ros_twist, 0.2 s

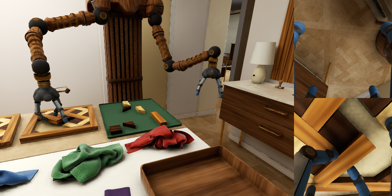R 528 -660 52, 0 0 -100, 65 -76 -1, 34, tips 0 -27 178, 117 0 177, 0 27 178, -115 0 177. L 680 392 117, 0 0 -100, 0 -100 0, 195, tips 0 110 179, 110 0 179, 0 -110 179, -110 0 179. Base. Camera 1557 -540 466, -85 41 -32, 43 90 1

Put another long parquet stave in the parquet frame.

right_twist: {linear: {x: -0.010, y: 0.000, z: -0.009}, angular: {x: 0.00, y: 0.00, z: 0.00}}
right_gripper: {position: 0.019}
right_thumb: {thumb_x: 0.000, thumb_y: 0.000, thumb_z: 0.000}
right_index: {index_x: 0.000, index_y: 0.000, index_z: 0.000}
right_middle: {middle_x: 0.000, middle_y: 0.000, middle_z: 0.000}
right_ring: {ring_x: 0.000, ring_y: 0.000, ring_z: 0.000}
left_twist: {linear: {x: 0.000, y: 0.000, z: 0.000}, angular: {x: 0.00, y: 0.00, z: 0.00}}
left_gripper: {position: 0.195}
left_thumb: {thumb_x: 0.000, thumb_y: 0.000, thumb_z: 0.000}
left_index: {index_x: 0.000, index_y: 0.000, index_z: 0.000}
left_middle: {middle_x: 0.000, middle_y: 0.000, middle_z: 0.000}
left_ring: {ring_x: 0.000, ring_y: 0.000, ring_z: 0.000}
cmd_vel: {linear: {x: 0.000, y: 0.000}, angular: {z: 0.00}}
